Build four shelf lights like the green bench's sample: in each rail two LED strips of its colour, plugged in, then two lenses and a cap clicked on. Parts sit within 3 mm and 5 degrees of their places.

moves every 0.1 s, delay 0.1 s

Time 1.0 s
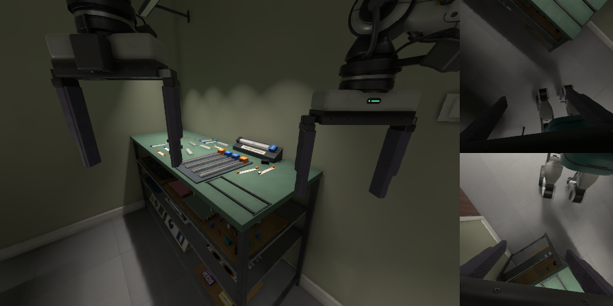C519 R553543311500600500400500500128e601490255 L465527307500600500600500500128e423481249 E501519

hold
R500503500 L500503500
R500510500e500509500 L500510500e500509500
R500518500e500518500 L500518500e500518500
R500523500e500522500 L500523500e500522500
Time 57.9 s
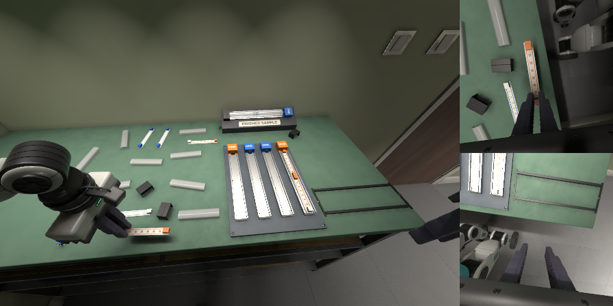C547 R605588273500600500600500509038e642540211 L437611283500600500498500400011e371548243 E500546

L542495500500532500500
L543499499500533500500e530514544
L543502499500533500500
L542503500500532500500
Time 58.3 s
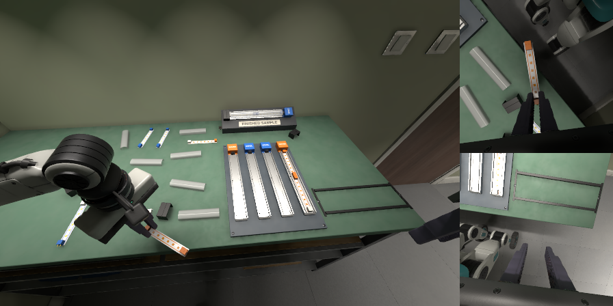C547 R605588273500600500600500509038e642540211 L455609283499600500451500413011e382555262 E500546

L536503500500527499500e529500531
L529503500500522499500e522493524
L519502500500515499500
L511501499500508499500
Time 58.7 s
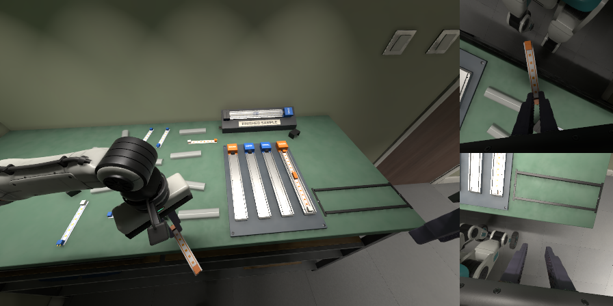C547 R605588273500600500600500509038e642540211 L470611283499600500422500438011e395556276 E500546

L505500500500503500500
L501500500500501500500
hold
hold
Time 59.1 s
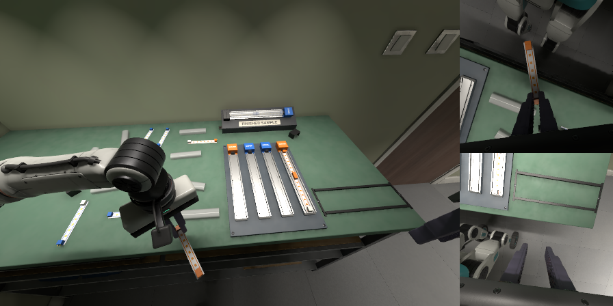C547 R605588273500600500600500509038e642540211 L472611282500600500419500442011e398556278 E500546

hold
B500500493
B500500480
B500500465
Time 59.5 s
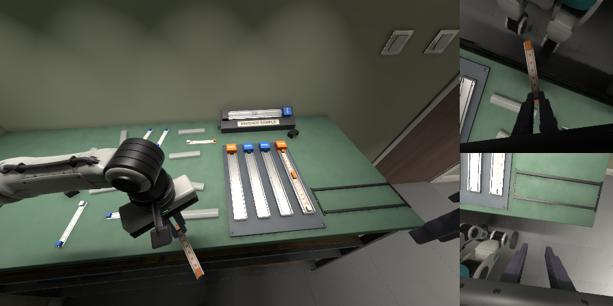C547 R605588273500600500600500509038e642540212 L472611282500600500419500442011e397556277 E500546

L501500500 B500500452
R501500499 B500500441
B500500434
L501500500 B500500430
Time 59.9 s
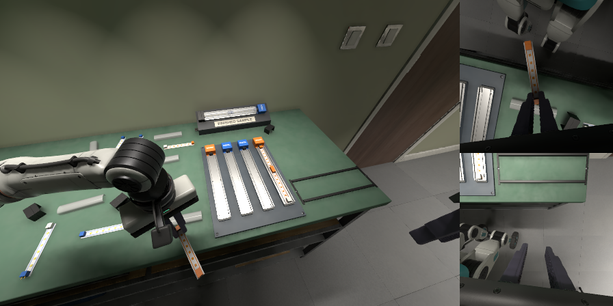C547 R605588273500600500600500509038e642540215 L472611282500600500419500442011e396556275 E500546

B500500428
B500500430
B500500435
B500500442
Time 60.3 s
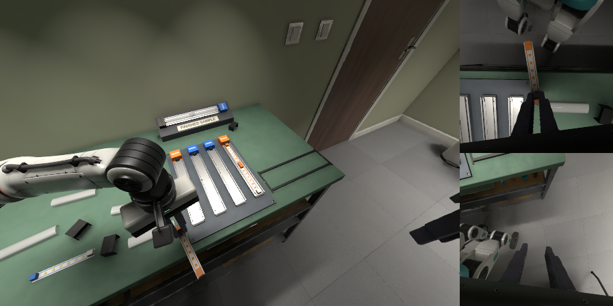C547 R605588273500600500600500509038e642540214 L472611283500600500419500442011e396556276 E500546

B500500452
L499500500 B500500465
B500500480
R499500501
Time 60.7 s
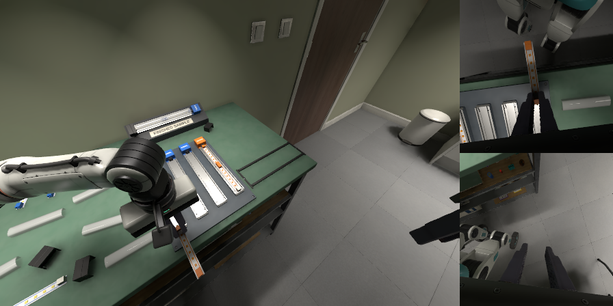C547 R605588273500600500600500509038e642540212 L472611283500600500419500442011e397556278 E500546

L499500500
hold
hold
hold
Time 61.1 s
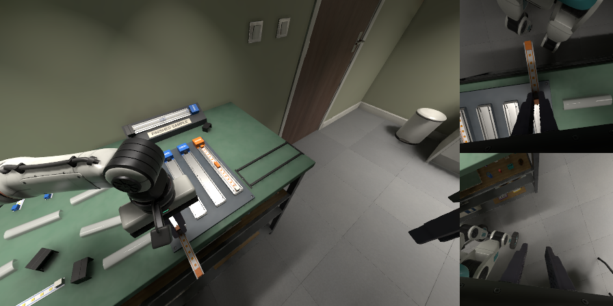C547 R605588273500600500600500509038e642540211 L472611283500600500419500442011e398556278 E500546

L500505500
L500509500
L500512500
L499512500
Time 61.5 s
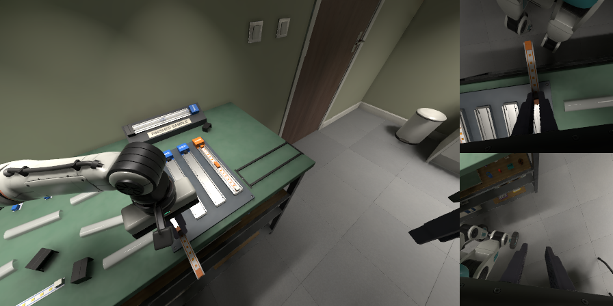C547 R605588273500600500600500509038e642540211 L472613283500600500419500442011e398557278 E500546

L499509501
L499506502
L498504503
L497502504
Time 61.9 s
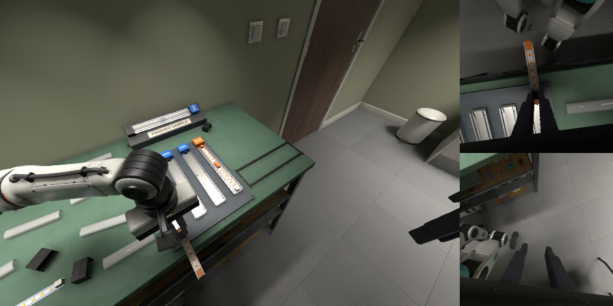C547 R605588273500600500600500509038e642540211 L471617283500600500419500442011e397559277 E500546

L497502505
L496502506
L494502508
L492501511
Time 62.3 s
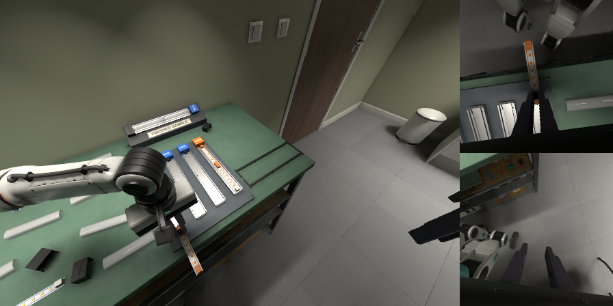C547 R605588273500600500600500509038e642540211 L469618286500600500419500442011e396559276 E500546

L492501512
L492500511
L495500507
L498500503
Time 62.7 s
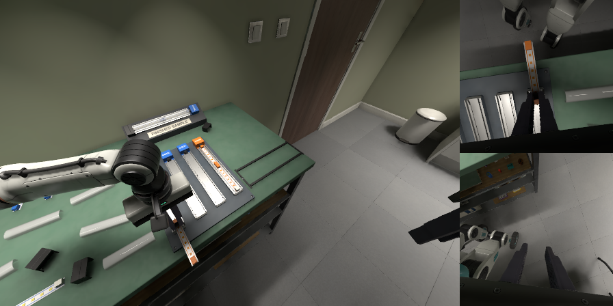C547 R605588273500600500600500509038e642540211 L466618290500600500419500442011e393557274 E500546

hold
hold
L495500508
L488500517
L481500527
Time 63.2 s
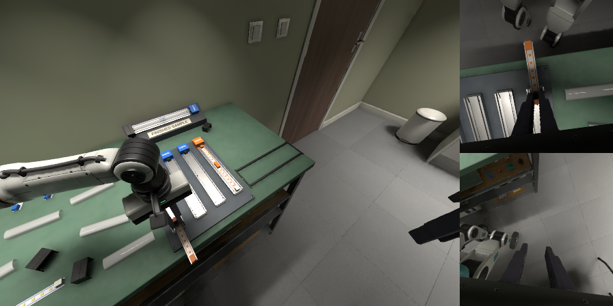C547 R605588273500600500600500509038e642540211 L465618292500600500419500442011e392557273 E500546

L476500535
L474500538
L473500538
L474500538
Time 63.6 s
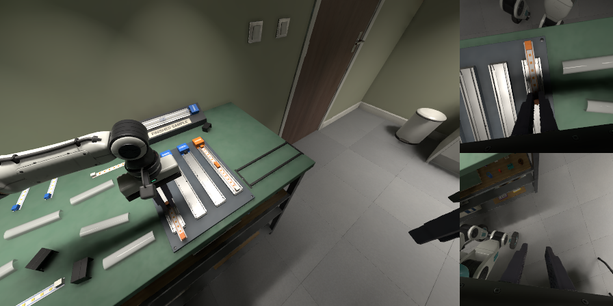C547 R605588273500600500600500509038e642540211 L455618306500600500419500442011e389554271 E500546

L474500538
L474500537
L474500537
L476500535
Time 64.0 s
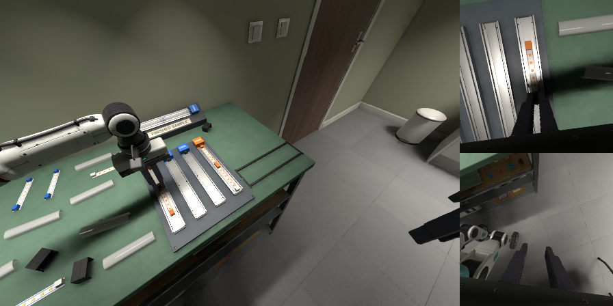C547 R605588273500600500600500509038e642540211 L444618322500600499419500442011e389553271 E500546

L479500530
L485500522
L490499514
L493499510501500501500
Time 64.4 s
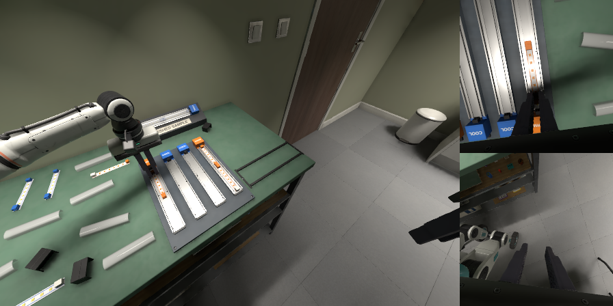C547 R605588273500600500600500509038e642540211 L434618335500600500419500442011e391552273 E500546

L493500509502500501500
L494500508
L493500510503499502500
L492500511
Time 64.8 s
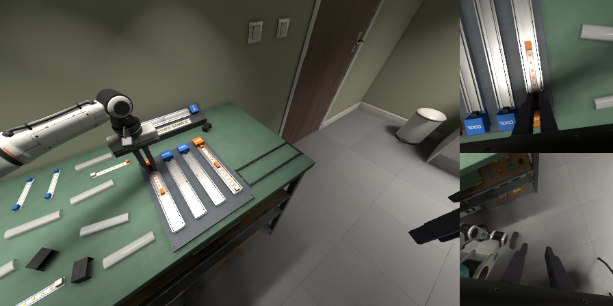C547 R604588274500600500600500509038e642540212 L432618338500600500418500442011e392552275 E500546

hold
L495499506503499501500
L497499503502500501510
L498499502501500500500
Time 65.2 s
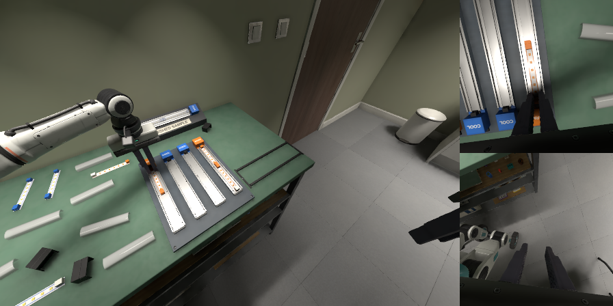C547 R604588274500600500600500509038e642540212 L432618338500600500418500442011e392552275 E500546

L499499501
hold
hold
hold
